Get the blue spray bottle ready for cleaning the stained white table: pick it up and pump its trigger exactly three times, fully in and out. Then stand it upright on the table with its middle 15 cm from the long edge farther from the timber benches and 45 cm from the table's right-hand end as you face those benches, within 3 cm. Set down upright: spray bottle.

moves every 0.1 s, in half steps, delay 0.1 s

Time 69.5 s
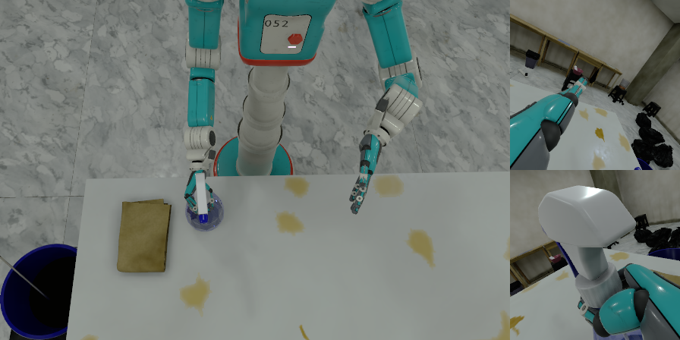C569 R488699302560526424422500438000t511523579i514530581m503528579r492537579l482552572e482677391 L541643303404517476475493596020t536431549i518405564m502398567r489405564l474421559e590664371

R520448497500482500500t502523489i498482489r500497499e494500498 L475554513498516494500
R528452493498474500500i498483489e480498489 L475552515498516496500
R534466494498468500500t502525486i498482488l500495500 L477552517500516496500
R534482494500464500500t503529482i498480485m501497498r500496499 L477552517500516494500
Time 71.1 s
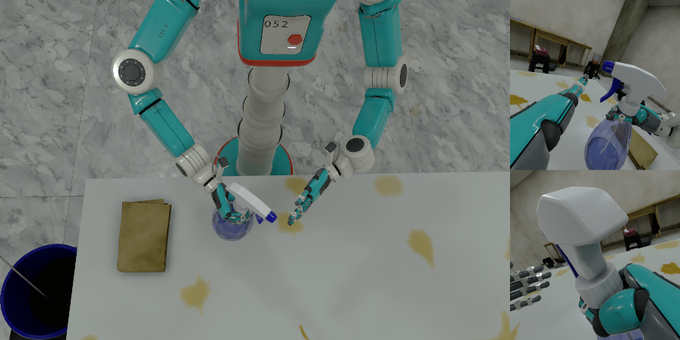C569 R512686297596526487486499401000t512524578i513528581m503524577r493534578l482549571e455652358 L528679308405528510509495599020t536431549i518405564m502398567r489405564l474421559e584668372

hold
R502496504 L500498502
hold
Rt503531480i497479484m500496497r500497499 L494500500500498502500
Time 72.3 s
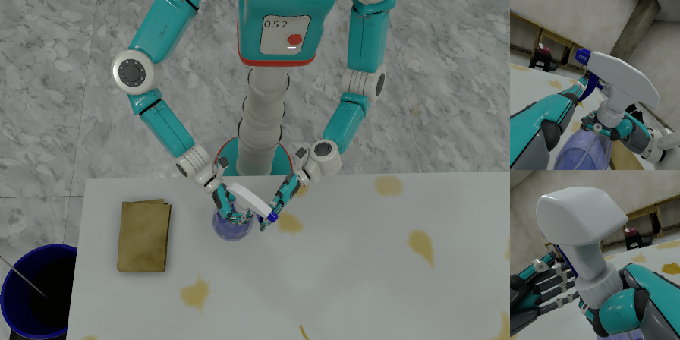C569 R512686297596526487486499401000t511523579i513528581m504524576r492535578l482549571e455652358 L511679306401517503502493600021t536431549i518404563m502397565r489405564l474421559e572671370

L464492532i500502502
L469492527i500502503m501502503
L481496519i501504505
Ri497481486m500496496 L491498512i502506507m501505505
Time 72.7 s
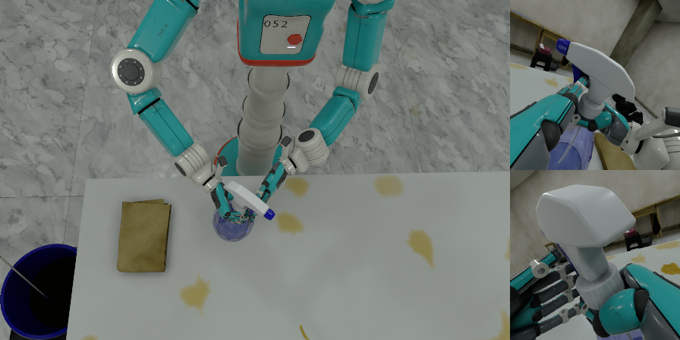C569 R511686298596525486486499401000t511523579i513527580m504524576r492535578l483549571e454652358 L506678310401517501500493600024t536431549i516400556m502394562r489404564l474420557e569672373

Li502507510m501506508l500499499
Li502508510m502506507l500499498
L500498504i503508511m502507508
L516502493i503508511l500499498
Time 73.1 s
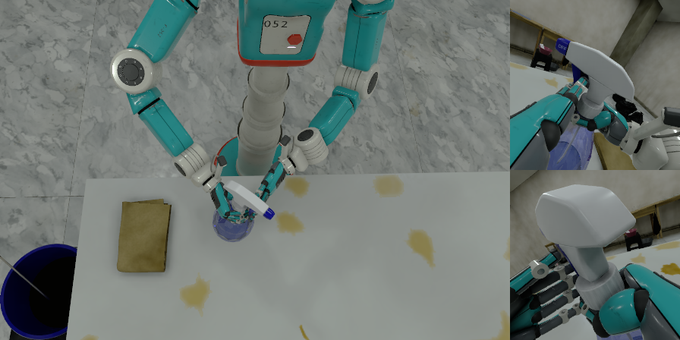C569 R511686298596525486486499401000t511523579i513528581m503524576r492535578l483549571e454652358 L506678310401517501500493600023t536431549i516401557m503396563r489404564l474419557e569672373

L531504479i503509510
L537504476i502510510m501505506l500499498
L533502480m500505506
L525500487i500505504e507490484
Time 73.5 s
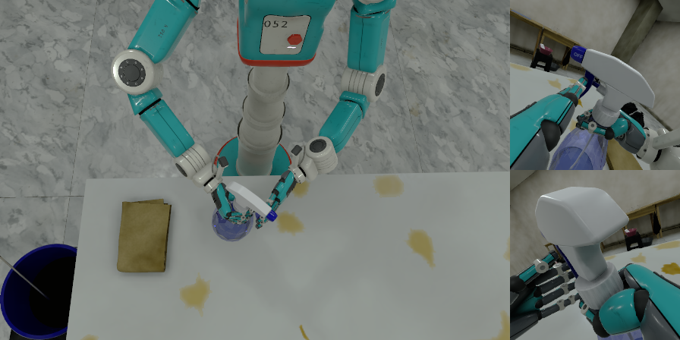C569 R512686297596526487486499401000t511523579i513528581m503523576r492534578l482549571e455652358 L512680305401517502501493600015t536431549i519410568m505402570r489404564l474420557e573670369

Li499500500m499500500e505492488
L502496504i498496497m499497496
Ri497482487m501495496r500497499l499494500 L491496512i499495496m499496496
L477496523i499496497m499497497
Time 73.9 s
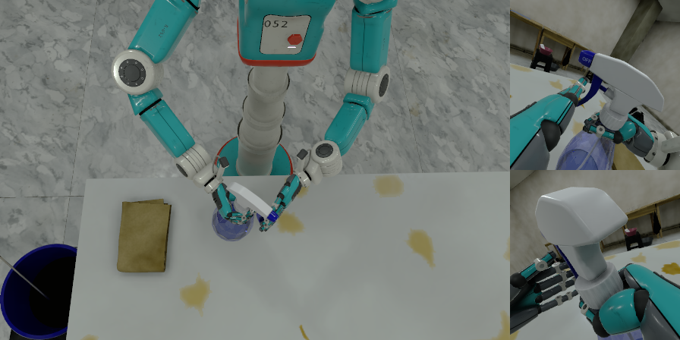C569 R512686297596526487486499401000t511524579i513528581m503523576r492534578l482549571e455652358 L513680305401517502501493600017t536431549i518408567m503400569r489404564l474419557e574669369

L465492530i500497497
L460492534i500499499m500500499
L467492530i500502502
L479494521m501501502
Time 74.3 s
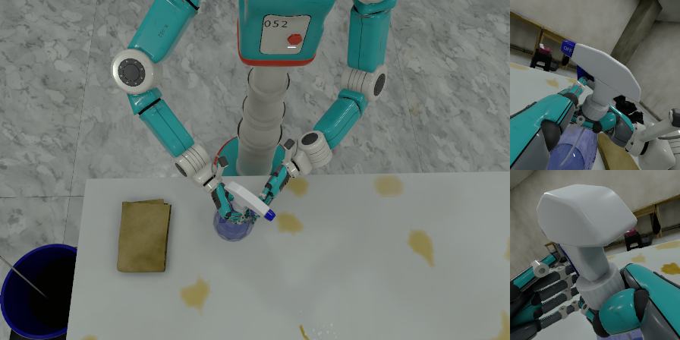C569 R511686298596526487486499401000t511523578i513528581m504523576r492535578l482549571e454652358 L506679310401517501500493600023t536431549i516401558m502397565r489404564l474419557e572671371

Li502505507m501501502
Li502506508
Li502507509m501504505
L498498504i503508510m501505506
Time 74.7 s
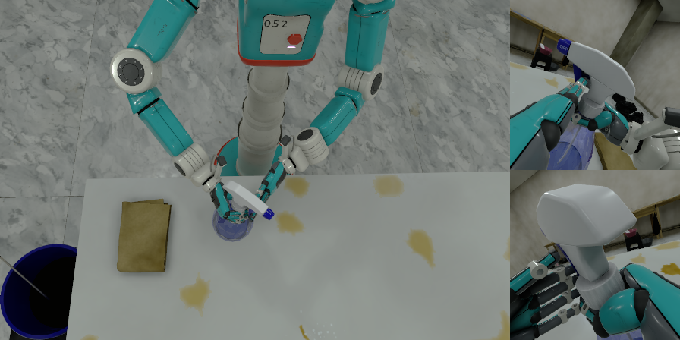C569 R511686298596525486486498401000t511523578i513528581m504523576r492535579l482549571e454652358 L506678310401517501500493600024t536431549i515400556m503395563r489404564l474419556e571672372

L514502493i503509510m501505506
L531504481i503510511m501505506
L537502476i503509508m500504505
L533500478
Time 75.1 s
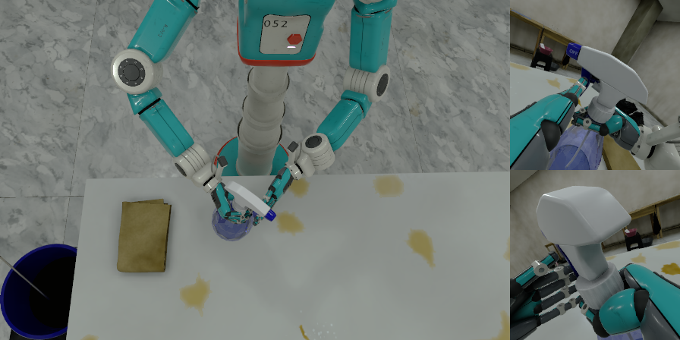C569 R511686297596525487486499401000t511524578i514528581m504523576r492534578l482548571e455652358 L510679307401517502501493600019t536431549i518406565m504399568r489404564l474419556e574670370

L521500487i502504502
Rm500495495 L510498496i500498498m499499499
L502496504i499495496m499498497
L491496512i498495496
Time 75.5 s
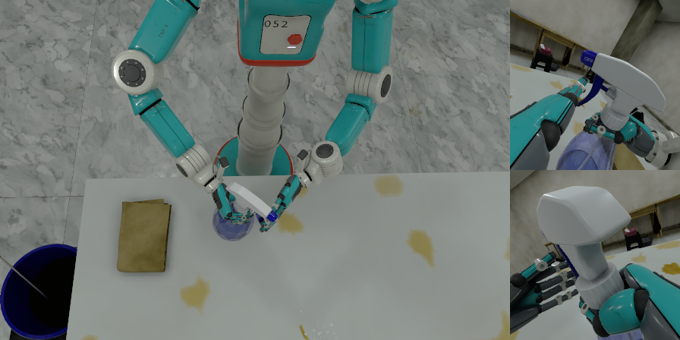C569 R512686297596526487486499401000t511524578i514528581m504523575r492534578l482548571e455652358 L514680304401517502501493600017t536431549i519409567m503401570r489404564l474419556e575669368

L475496523m500498498
L465492530
L460492534
L466492532e488506505
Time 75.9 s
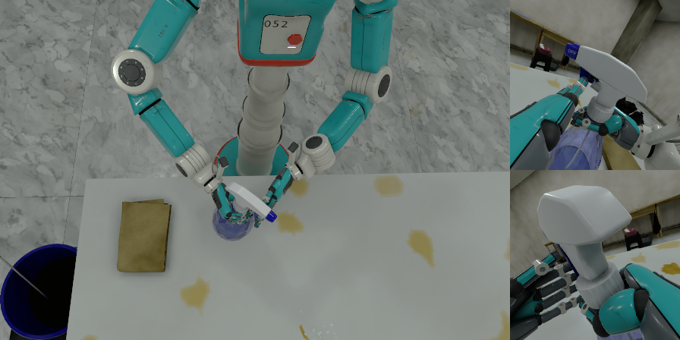C569 R511686297596526487486499401000t511524578i513528581m503523575r492534578l482548571e455652358 L507679309401517502501493600022t536431549i517403560m502396564r489404564l474419556e573670370

L481494521m501503504
Li502505507m501505506
Li502506509m502506507
Li502507510m502507508
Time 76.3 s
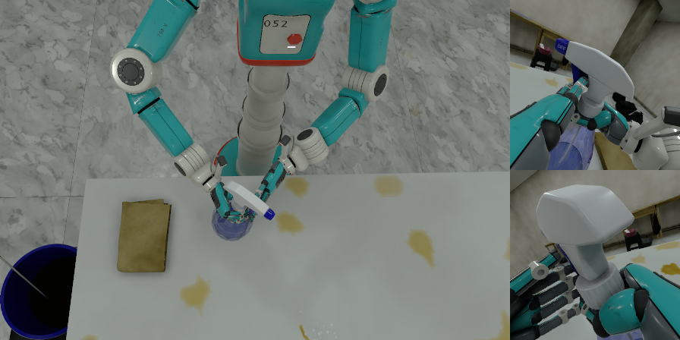C569 R511686298596525486486499401000t511523578i513527580m503523575r492534578l482548571e454652358 L506678310401517501500493600024t536431549i516400556m502395563r489404563l474419556e573670370

L500498504i503507510
L514500493i503508510m502506507
L531504479i503509511m502506507
L539504472500502500500i502510511m501505505
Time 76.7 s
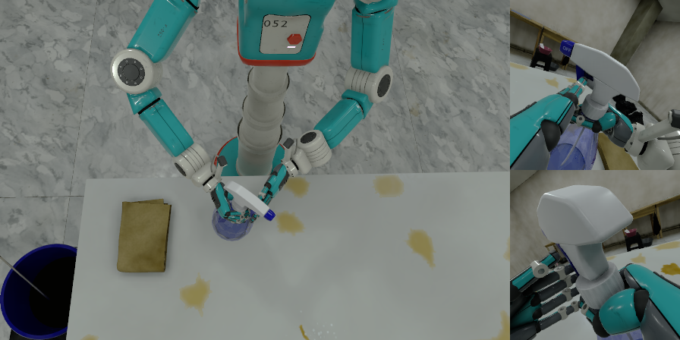C569 R511686298596525486486499401000t511524578i513528581m503523575r492534578l482548571e455652358 L509679308401517502501493600020t536431549i518404563m504399567r489404564l474419556e576668368

R512502501502502500500 L545502486i501509509m500505505
R524512499500510496500 L551500520i500504503
R536522500496520492500 L558498549i500501499m499499499
R546530500496528490500 L559492565i500499498m499497497
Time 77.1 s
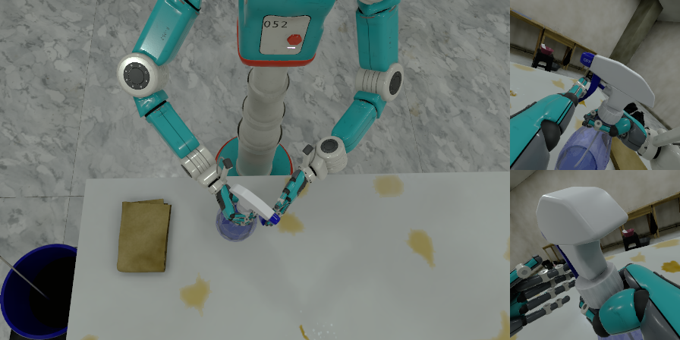C569 R515688296595522479479499402000t511524578i514528581m503523575r492534578l482548571e459658360 L520680310401517502501493600014t536431549i519413572m504403571r489404564l474419556e583668372

R544538498496530490500 L553486569i499495495m499496497
R534542498498526492500 L543484568i499493493
R522540499498518494500 L533484560m500499499
R510534500 L526486549m500499499
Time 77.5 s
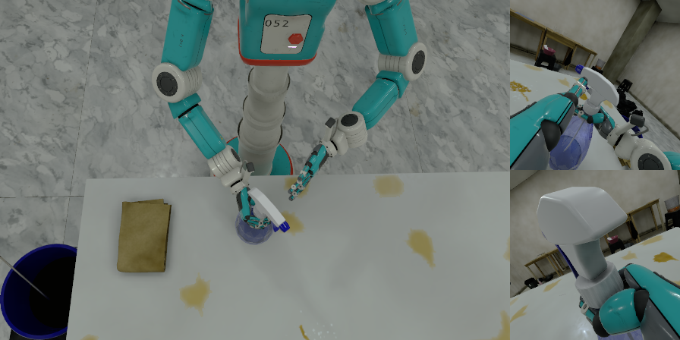C569 R523697295591515462462499408000t511524578i514528581m503523575r492534578l482548571e473668363 L530677323401517502501493600018t536431549i518408567m503399568r489404564l474419556e596664383

R502522502 L518490537i500498497m500500499
R498508502 L507494520m500500499
Lm500500499
hold
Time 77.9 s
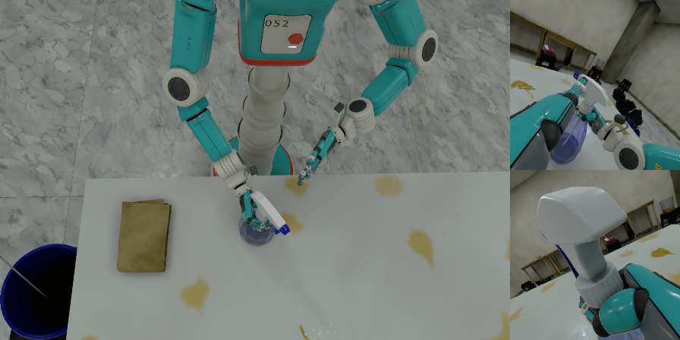C569 R523700295591515461461499408000t511524578i514528581m503523575r492534578l482548571e476667362 L532676328401517503501493600018t536431549i518407566m503400568r489404564l474419556e599662387

hold
hold
Rm501496497r501496499
L500498504
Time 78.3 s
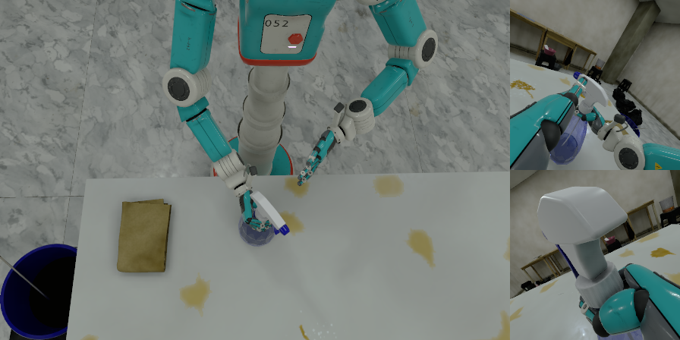C569 R523700295591515461461499408000t511524578i514528581m503523575r492534578l482548571e476667362 L532676328401517503501493600018t536431549i518407566m503399567r489404564l474419556e599662387

hold
hold
hold
R500500504
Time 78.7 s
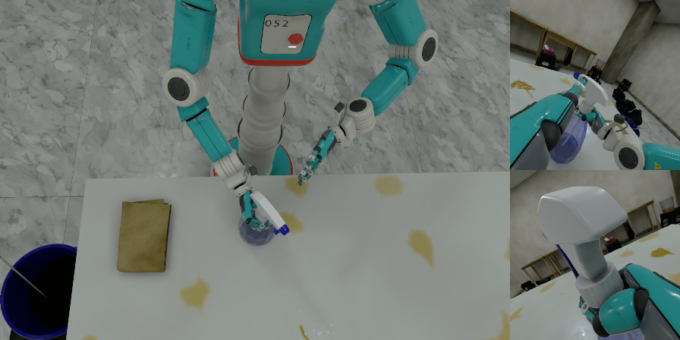C569 R523700295591515461461499408000t511524578i514528581m504523575r493533579l482548571e476667362 L532676328401517503501493600018t536431549i518407566m503399567r489404564l474419556e599662387

hold
R498496502
hold
R500498502
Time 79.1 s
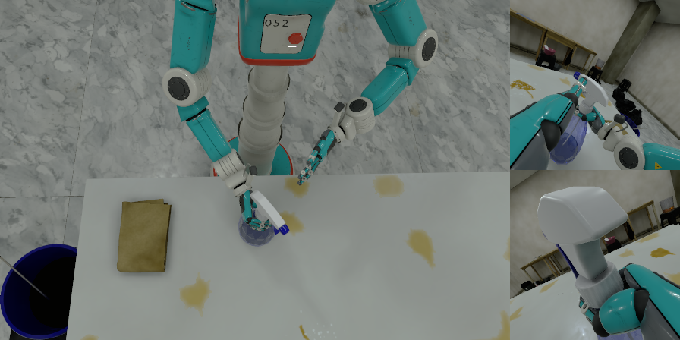C569 R523700295591515461461499408000t511524578i514528581m504523575r493533579l482548571e476667362 L532676328401517503501493600018t536431549i518407566m503399567r489404564l474419556e599662387

hold
hold
hold
R498498504t502527484i498484489l500496500
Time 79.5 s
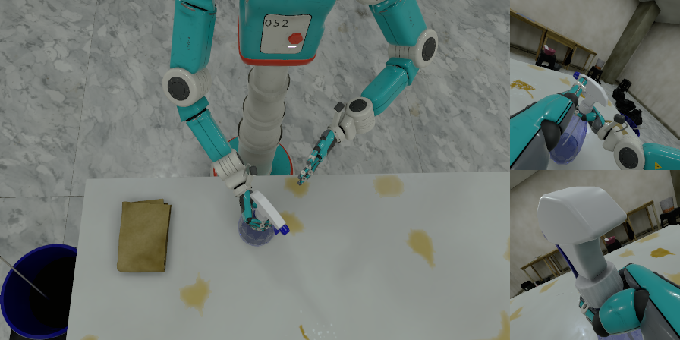C569 R523700295591515461461499408000t511524578i514528581m504523575r493533579l482548571e476667362 L532676328401517503501493600018t536431549i518407566m503399567r489404564l474419556e599662387

R496498504t500513495i499493496m500498498r500499499l500498500
Rt500499500i500501500m500501500r500501500l500501500
Rt500498500i500503500m500503500r500503500l499503500
Rt499497500i500504500m500505500r500504500l499504500
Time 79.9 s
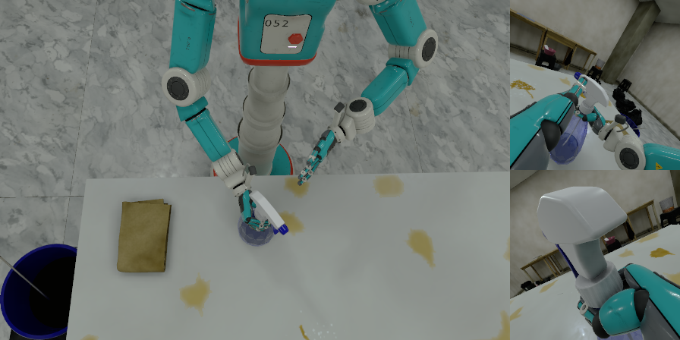C569 R523700295591515461461499408000t512521579i513530581m504525576r493535579l482550571e475667362 L532676328401517503501493600018t536431549i518407566m503399567r489404564l474419556e599662387

Rt498485502i501522501m498522505r500514501l499512500
Rt498469501i501537500m498540505r500524502l499520495
Rt498468499i500535500m499536506r500524502
Rt499480498i500519500m500524502r499520501l500507497
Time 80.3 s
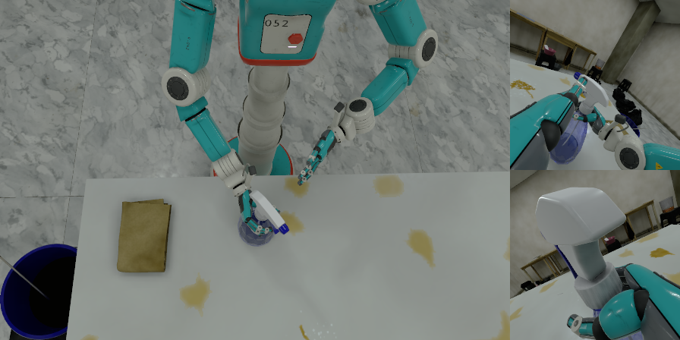C569 R523700295591515461461499408046t510500582i514557583m502554582r493553581l481566569e475667362 L532676328401517503501493600018t536431549i518407566m503399567r489404564l474419556e599662387

Rt500494498i500506499r499513499
Rt500503501
R496498504t500503501
R481496511t500504502
